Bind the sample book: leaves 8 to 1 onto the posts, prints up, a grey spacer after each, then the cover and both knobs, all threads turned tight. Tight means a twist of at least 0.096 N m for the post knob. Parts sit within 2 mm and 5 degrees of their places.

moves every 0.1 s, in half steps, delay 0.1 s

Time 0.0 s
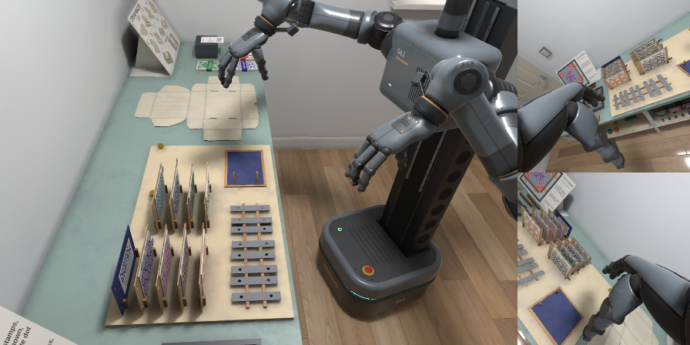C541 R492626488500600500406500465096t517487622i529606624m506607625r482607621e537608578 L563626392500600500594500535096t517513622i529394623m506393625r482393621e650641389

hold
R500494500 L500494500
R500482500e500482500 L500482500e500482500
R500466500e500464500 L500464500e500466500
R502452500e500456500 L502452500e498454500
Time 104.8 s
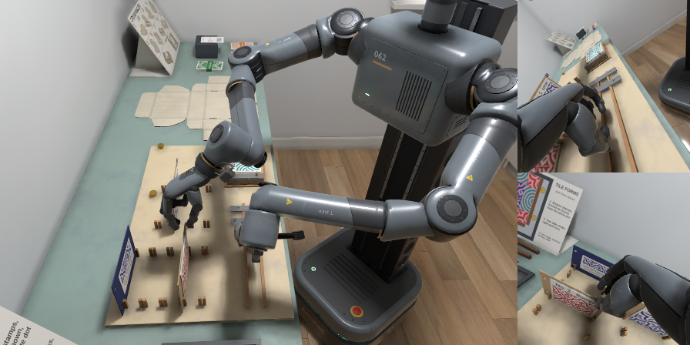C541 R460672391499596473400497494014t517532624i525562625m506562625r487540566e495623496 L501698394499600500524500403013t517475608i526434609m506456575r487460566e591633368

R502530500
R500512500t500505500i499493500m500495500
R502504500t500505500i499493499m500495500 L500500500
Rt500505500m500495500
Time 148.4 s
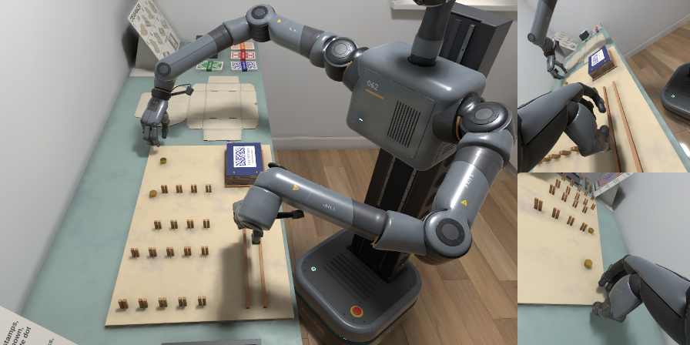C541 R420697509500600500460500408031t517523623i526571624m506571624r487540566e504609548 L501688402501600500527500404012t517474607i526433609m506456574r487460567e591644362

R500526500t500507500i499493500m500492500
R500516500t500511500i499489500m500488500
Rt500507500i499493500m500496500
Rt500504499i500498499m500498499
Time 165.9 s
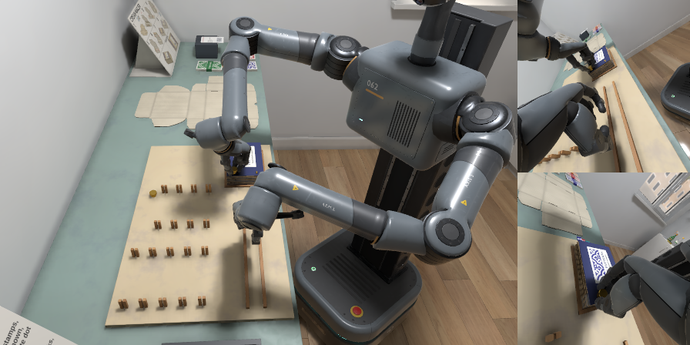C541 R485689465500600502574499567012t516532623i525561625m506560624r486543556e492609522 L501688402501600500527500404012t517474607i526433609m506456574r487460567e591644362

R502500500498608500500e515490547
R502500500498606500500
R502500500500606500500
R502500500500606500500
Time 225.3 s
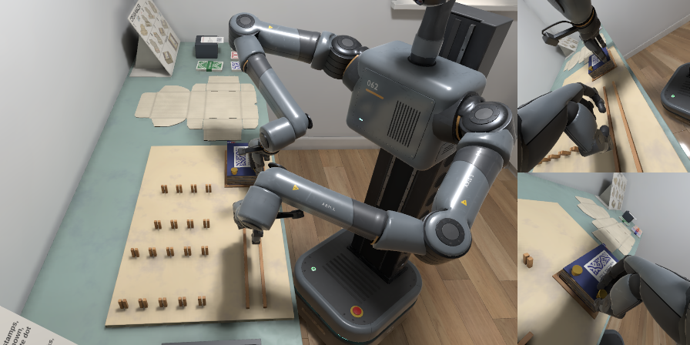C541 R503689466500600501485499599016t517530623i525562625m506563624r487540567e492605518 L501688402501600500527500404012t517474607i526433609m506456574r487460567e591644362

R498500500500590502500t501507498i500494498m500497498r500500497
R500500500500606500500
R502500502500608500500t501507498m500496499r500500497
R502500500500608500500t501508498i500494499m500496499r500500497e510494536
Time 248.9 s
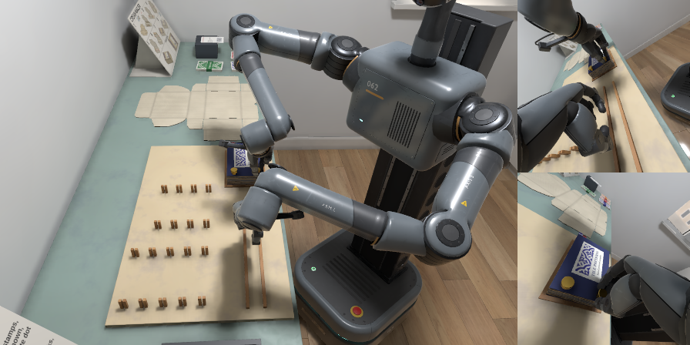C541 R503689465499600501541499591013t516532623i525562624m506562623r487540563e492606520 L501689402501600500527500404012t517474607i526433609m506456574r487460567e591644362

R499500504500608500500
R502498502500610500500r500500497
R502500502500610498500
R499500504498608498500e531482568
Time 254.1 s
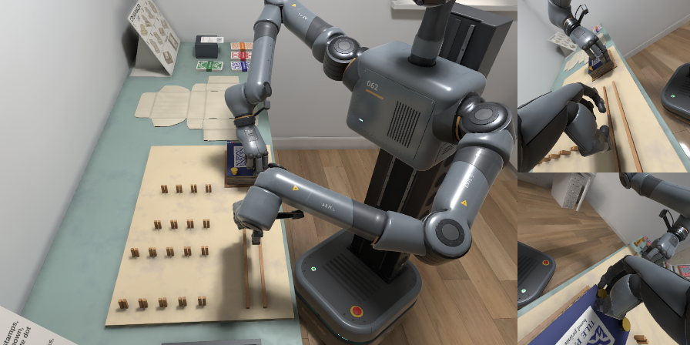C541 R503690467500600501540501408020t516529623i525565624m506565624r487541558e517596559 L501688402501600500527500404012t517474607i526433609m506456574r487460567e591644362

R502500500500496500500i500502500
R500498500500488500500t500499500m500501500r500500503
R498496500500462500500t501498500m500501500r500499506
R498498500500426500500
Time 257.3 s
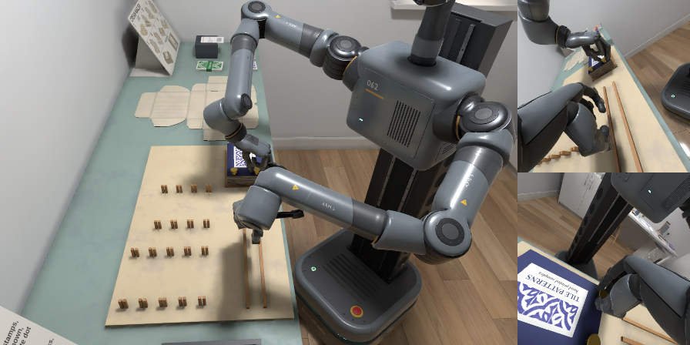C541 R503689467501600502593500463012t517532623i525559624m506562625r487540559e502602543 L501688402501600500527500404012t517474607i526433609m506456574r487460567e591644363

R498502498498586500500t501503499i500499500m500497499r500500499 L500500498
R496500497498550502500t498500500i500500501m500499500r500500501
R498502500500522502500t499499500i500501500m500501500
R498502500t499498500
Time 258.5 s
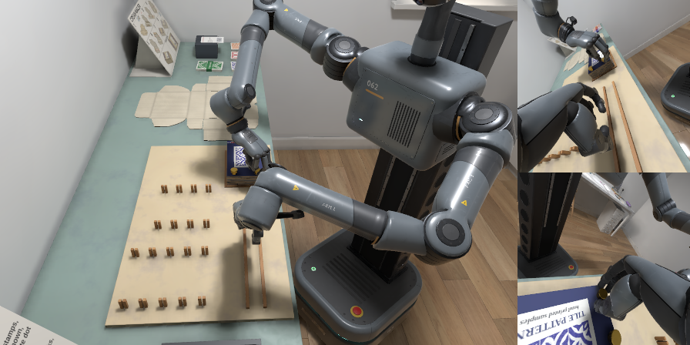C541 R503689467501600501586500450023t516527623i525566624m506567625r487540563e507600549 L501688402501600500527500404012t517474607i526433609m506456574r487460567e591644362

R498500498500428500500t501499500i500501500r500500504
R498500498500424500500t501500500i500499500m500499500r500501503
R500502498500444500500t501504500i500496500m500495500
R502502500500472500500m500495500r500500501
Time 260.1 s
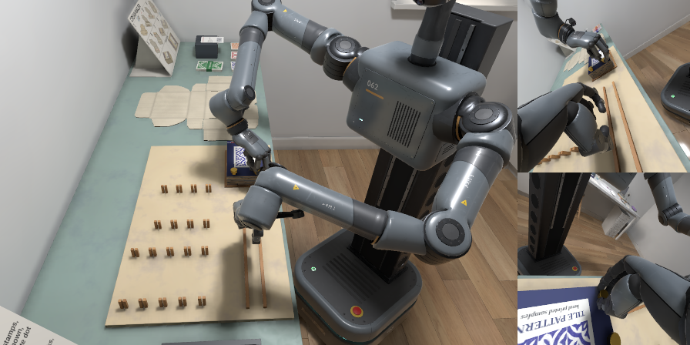C541 R503690467501600501572500431010t512533622i525559624m506562625r487540560e510599552 L501688402501600500527500404012t517474607i526433609m506456574r487460567e591644362

R496500497500558500500r500501497
R494500497498526502500
R492500497t507524490i499493497m500482492 L498502498
Rr500501499
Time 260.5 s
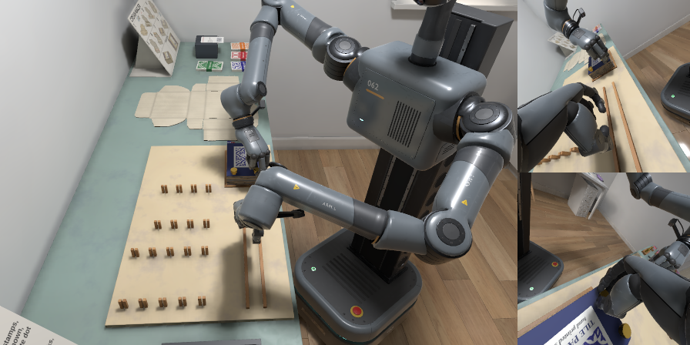C541 R504690467501600501552500415009t516534622i524556623m506563625r487541557e515597557 L501688402501600500527500404012t517474607i526433609m506456574r487460567e591644362

Rt506521493i499494498m500484493
R492500497500496502500t503510497i500497499m500492497
R492498497500490500500t499500500i500501500m500500501r500499501
R492498497500486500500t500499500m500501500
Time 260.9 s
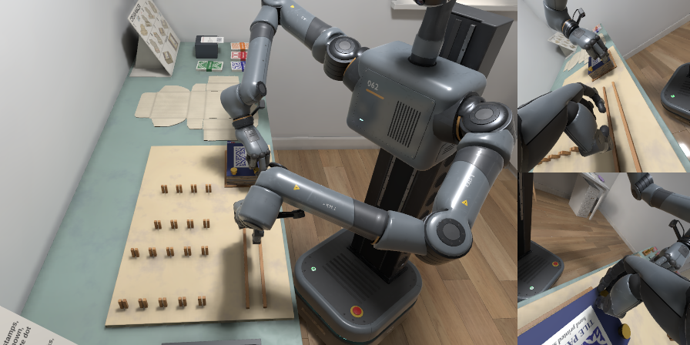C541 R504689467501600501557500418012t516533623i525558624m506565626r487542557e514597556 L501688402501600500527500404012t517474607i526433609m506456574r487460567e591644362

R492498497500484502500t500499500i500501500m500501500
R494498497500482502500t500498499i500501499m500502499 L498500500
R494498497500482500500t499496499i500503499m500504499
R496498497500488500500t500493500i501508500m500505499r500499504
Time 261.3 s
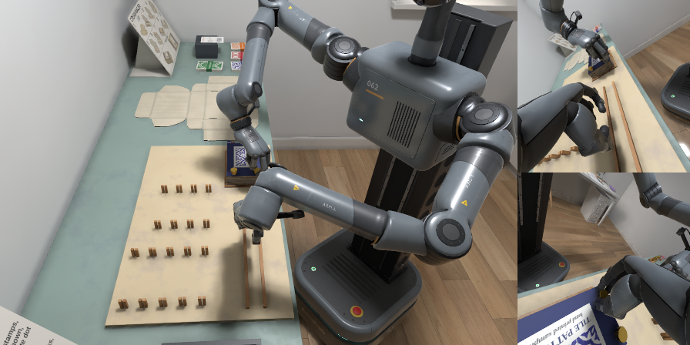C541 R503689467501600501566500425017t516530622i525561623m506567625r487541558e512598554 L501688402501600500527500404012t517474607i526433609m506456574r487460567e591644362

Rt501494501i501509501m500503500r500499506
Ri501508501r500499506
Ri500503501m500499500r500500505
Ri500500501
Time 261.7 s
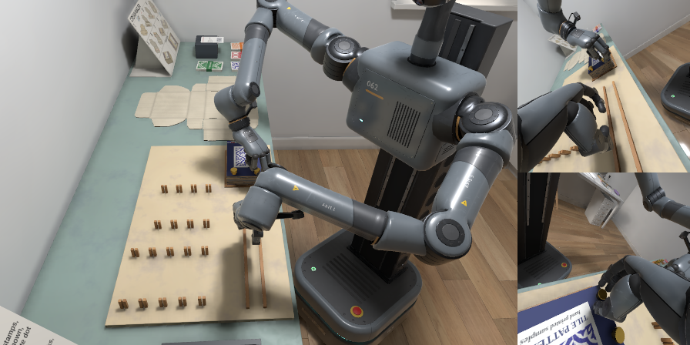C541 R503689467500600501568500426029t517524623i526570625m506570625r487540565e511598554 L501688402501600500527500404012t517474607i526433609m506456574r487460567e591644362

hold
R500502500i500499500
R500502502
hold
hold
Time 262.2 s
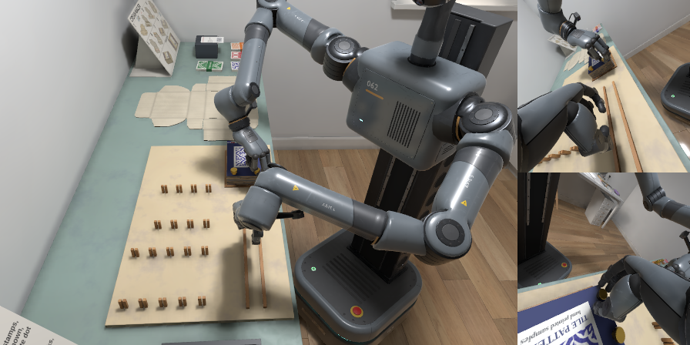C541 R503689467500600501568500426028t517524623i526569625m506569625r487540566e511598554 L501688402501600500527500404012t517474607i526433609m506456574r487460567e591644362

hold
R500500500500492500500t500502501i500498500m500498500
R498500500500478500500t501502500i500497499m500498499
R496500497500452500500t500501500i500499500m500499500e469508468
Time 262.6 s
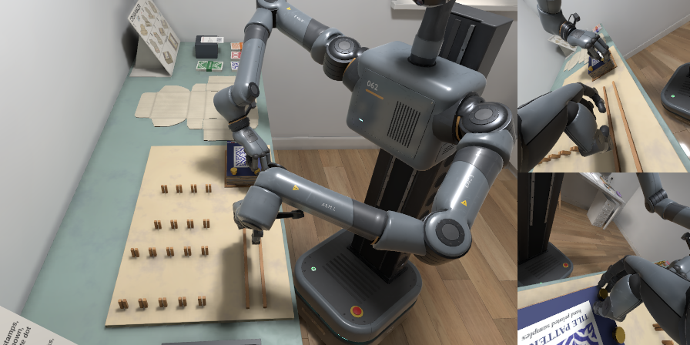C541 R503689467500600501573500432025t517526624i525568625m506568624r487540566e510599552 L501688402501600500527500404012t517474607i526433609m506456574r487460567e591644362

R499500496500426500500
R501500496500414500500
R500500498500416500500t500502500i500497500m500498500e457514438
R500500498500444500500t500504500i499494500m500495500
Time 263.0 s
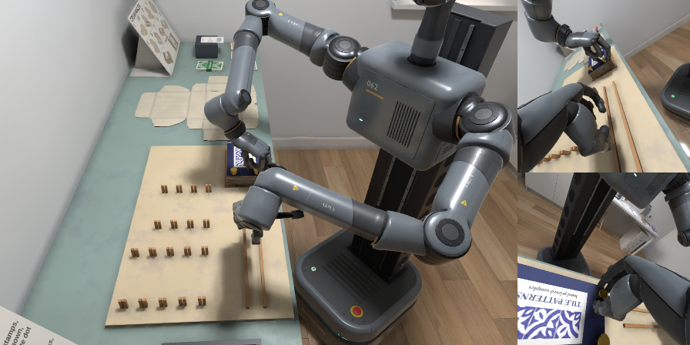C541 R502689466500600500599500490023t517527623i525566625m506567625r487540566e501602541 L501689402501600500527500404012t517474607i526433609m506456574r487460567e591644362

R500502498500474500500m500495500
R500502500500486500500t500504500i499494500m500495500
R500500502500490500500t500503500i500499499m500495500
R500500500502500500500t500503500i500500499m500500499
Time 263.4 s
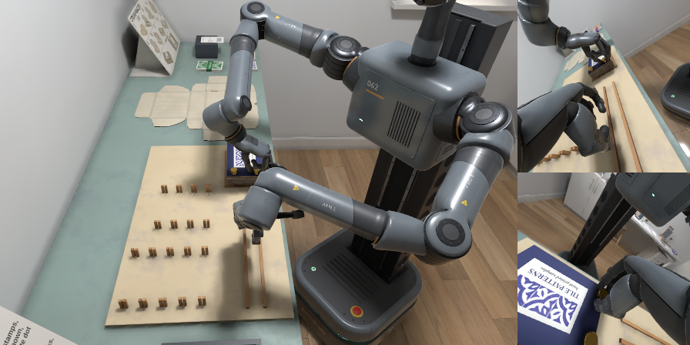C541 R503690466501600500600499499015t517531623i525563625m506562625r487540566e499603538 L501688402501600500527500404012t517474607i526433609m506456574r487460567e591644362

R498500500502506500500t500503499i500495499m500497499
R498500502500510500500t501513496i499490498m500493497r500500498
R500500502500518500500t502520493i499485496m500488495r500500497
R500500500500552502500t503524491i499484495m500486494
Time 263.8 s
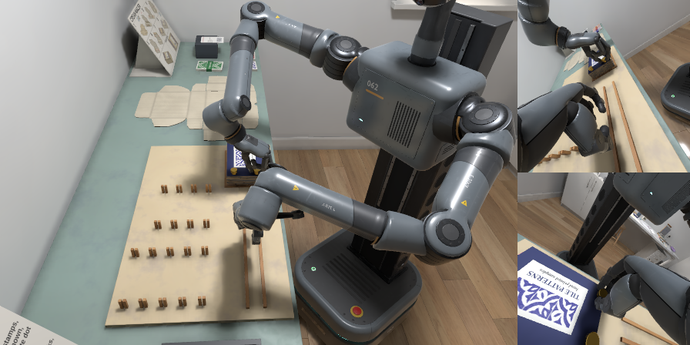C541 R503690466501600501600499491012t516533623i525561625m506562625r487540564e500603539 L501688402501600500527500404012t517474607i526433609m506456574r487460567e591644362

R500500502500588502500t504525490i499485494m500486493r500500497
R500500502500606500500r500500497
R498500500500602500500t508525490i499487495
R496500497498564500500t510525490i499489496m500484493r500500497
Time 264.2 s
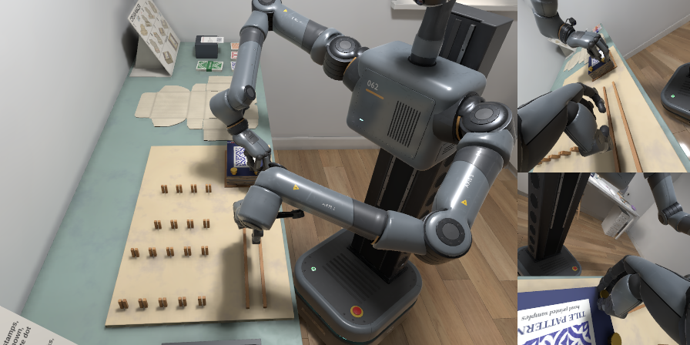C541 R504690467501600502570501429010t512534622i524556624m506564625r487540561e510599553 L501688402501600500527500404012t517474607i526433609m506456574r487460567e591644362

R495500495498524502500 L498502498
R493500495t508524491i499492497m500482492r500501497
L498502498
Rt504517494i500495498m500486494
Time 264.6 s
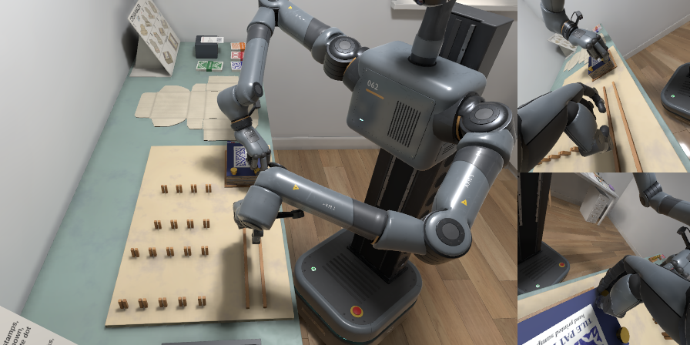C541 R504690467501600501563501422008t517535622i524555623m506564625r487541558e513598555 L501688402501600500527500404012t517474607i526433609m506456574r487460567e591644362

R491498494498496502500t501506498i500498499m500495498r500500501
R491498494498488500500t500499500i500501500m500501500r500499501
R491498494500484500500t500499500m500501500r500499501
R493498495500482502500t500498500i500501500m500501500
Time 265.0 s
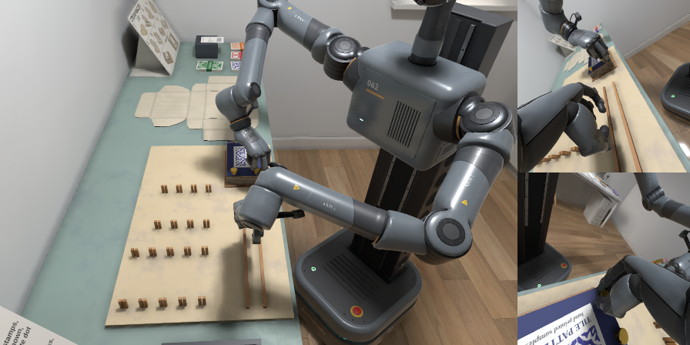C541 R504690467501600501569500428012t517533623i524557624m506566625r487540558e511598553 L501688402501600500527500404012t517474607i526433609m506456574r487460567e591644362

R495498495500482502500t499498500i500501500m500502500
R495498495500484502500t499494500i501507500m500505500r500500502
Rt500493501i501511500m500505500r500500505
Ri501511500m500502500r500500505
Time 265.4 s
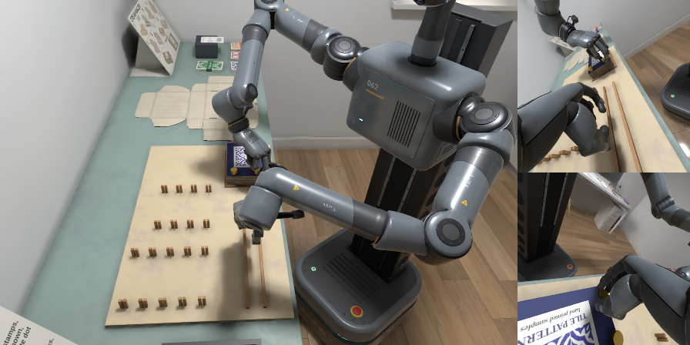C541 R503690467500600501576501435023t517528623i525565624m506570625r487540561e509599551 L501688402501600500527500404012t517474607i526433609m506456574r487460567e591644362

Ri501506500m500499499r500500505
Ri500501500
Rr500500502
hold
R498498500500494500500r500500501
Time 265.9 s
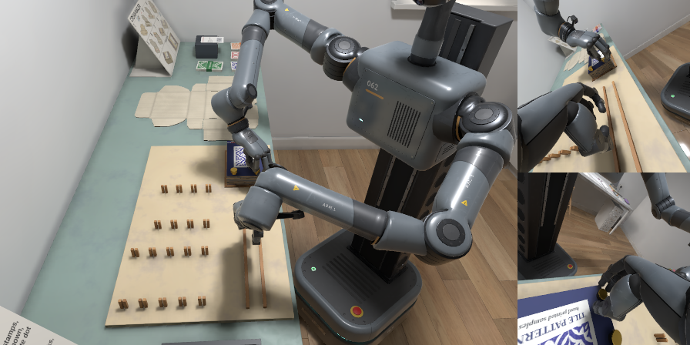C541 R503689466500600501576501435028t517525624i526570624m506569624r487540566e509599551 L501688402501600500527500404012t517474607i526433609m506456574r487460567e591644362

R498498500498488500500t500505499m500499500
R498500498500472500500t500501500i500499500m500498500e481504479
R500500498500448500500t500502500i500500501m500499500
R500500498500432500500t500505499i500498500m500498499r500500498
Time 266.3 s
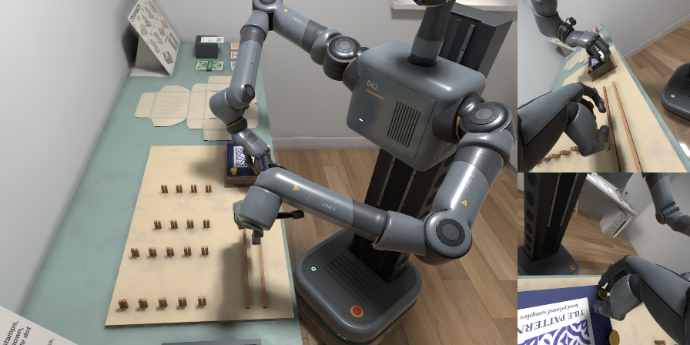C541 R502689466500600500586500449025t517527623i526569624m506568624r487540567e505600547 L501688402501600500527500404012t517474607i526433609m506456574r487460567e591644362

R501500496500428500500t500499500i500501500m500500501r500501500e461512443
R501500496502442500500t500506499i500497499m500497499r500500499
R500502500502468500500t500499501i500498500m500499501r500500501
R502504500500484500500t500502500i500496500m500495500
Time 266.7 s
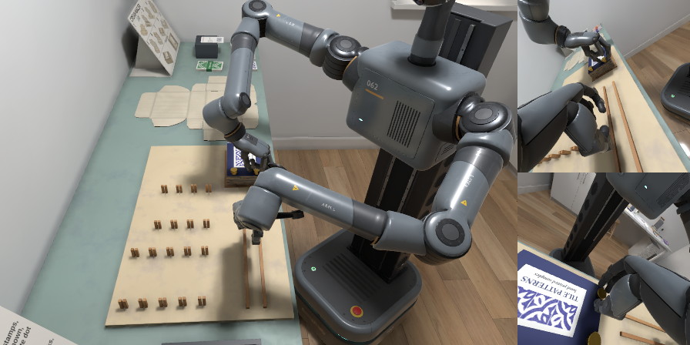C541 R503689466500600501600500493020t517530623i525568624m506566624r487540566e499602538 L501688402501600500527500404012t517474607i526433609m506456574r487460567e591644362

R500502502500490500500t500502501i500497501
R500500500i500496500m500495500
R500500500500504500500t500503500i500495500m500498500
R500500500500508500500t500501500i500498500m500499500 L500500500
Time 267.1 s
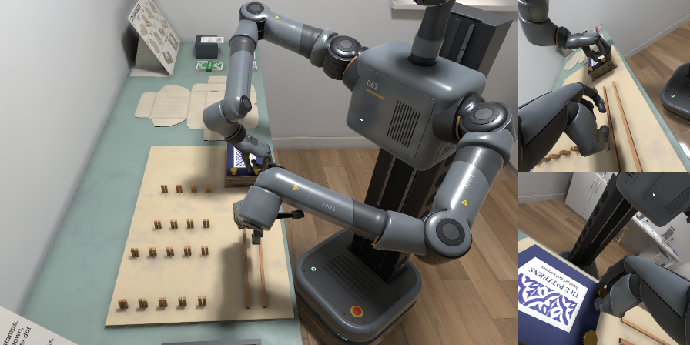C541 R503690466500600500600500498015t517531624i525564625m506562625r487540566e499603538 L501688402501600500527500404012t517474607i526433609m506456574r487460567e591644362

R500500500500510500500t501512496i500494498m500495497r500500499
R500500500500534500500t502522492i499489496m500489495r500500497
R502500502500572500500t504528488i499486495m500487494
R502500502500598500500r500500497
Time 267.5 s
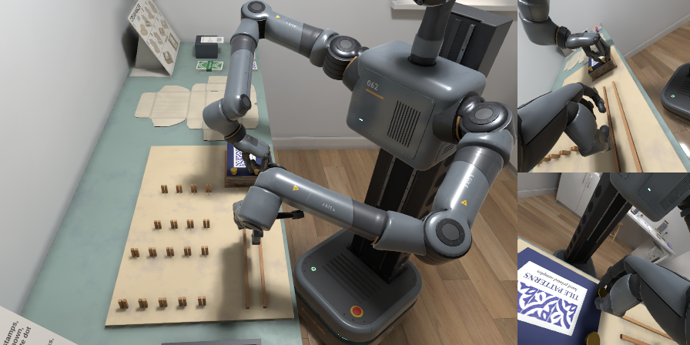C541 R502690466500600501597500478011t515534623i525563624m506561624r487540565e503601544 L501689402501600500527500404012t517474607i526433609m506456574r487460567e591644362

R502500500500608500500m500487494r500500497
R502498500500584500500t509526489r500500497
R502498500498540500500t511526490r500500497
hold
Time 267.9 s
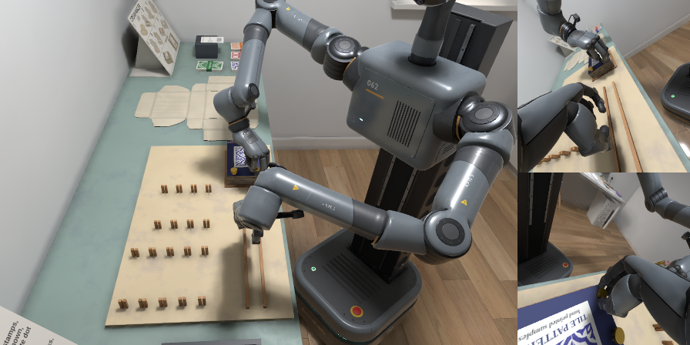C541 R503690466500600501563500423009t510535622i525562624m506559623r487540561e512598554 L501688402501600500527500404012t517474607i526433609m506456574r487460567e591644362

Rt513526489i499487495m500490495r500501497
hold
hold
R502498500502494500500t511523491i499488496m500492497r500501499
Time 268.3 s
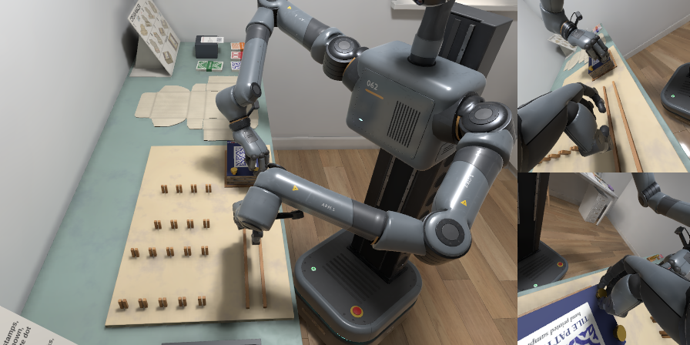C541 R503690466500600500563500422009t511535622i525562624m506558623r487541558e512598554 L501688402501600500527500404012t517474607i526433609m506456574r487460567e591644362

R502498500502488500500t505510498i500495499m500497499
R502498500500484500500t500499500i500499500m500501500r500500501
R502498500500482500500t500499500i500501500r500499501
R502498500500482500500t500499500i500501500m500502500
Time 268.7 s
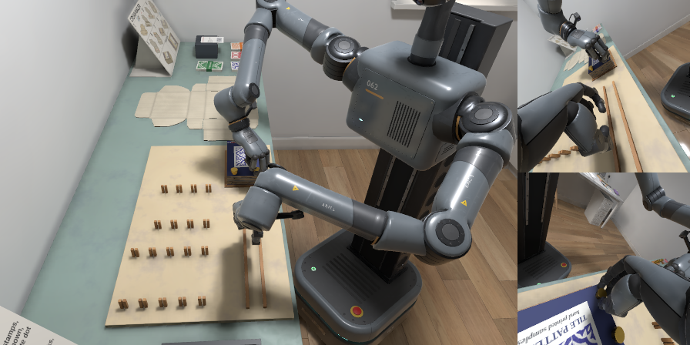C541 R503690466501600501570500429012t511533623i525563625m506559623r487542558e510599552 L501688402501600500527500404012t517474607i526433609m506456574r487460567e591644362

R500498500500484500500t500499500i500502500m500502500
R500498500500490500500t500496500i500504500m500505500
Rt504492500i501507500m500509501r500499504
Rt505493500i500505500r500499506
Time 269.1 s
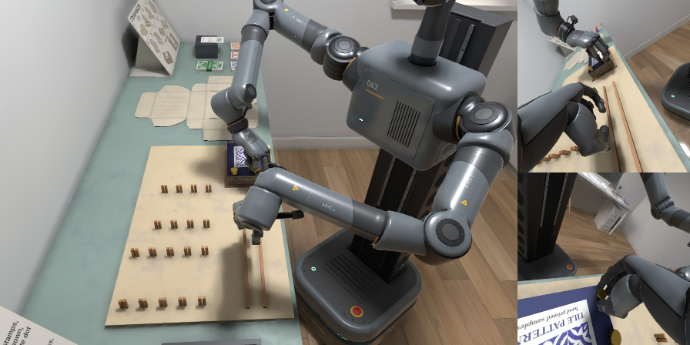C541 R503689466501600501577500436022t512528623i525568625m506565624r487541559e509599551 L501688402501600500527500404012t517474607i526433609m506456574r487460567e591644362

Ri500501500m500504501r500499506
Rt503501500i500498500m500499500r500500504
R498500502500494500500r500500503
R498500502500482500500
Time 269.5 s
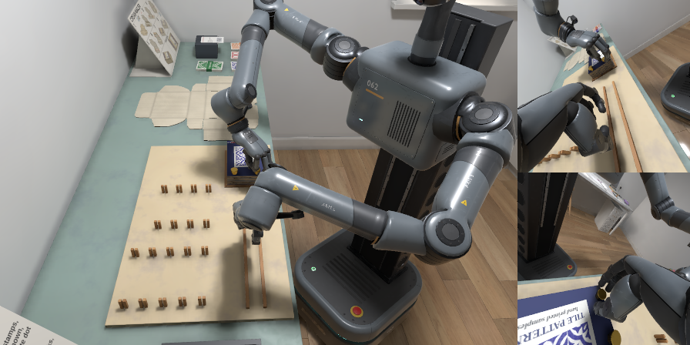C541 R503689466501600501578500437026t516526623i525568625m506568624r487540566e509599551 L501688402501600500527500404012t517474607i526433609m506456574r487460567e591644362

R498500500500460500500i500499500e476504472
R498500498500440500500
R500500498500430500500
R500500498500430500500i500498500m500499500
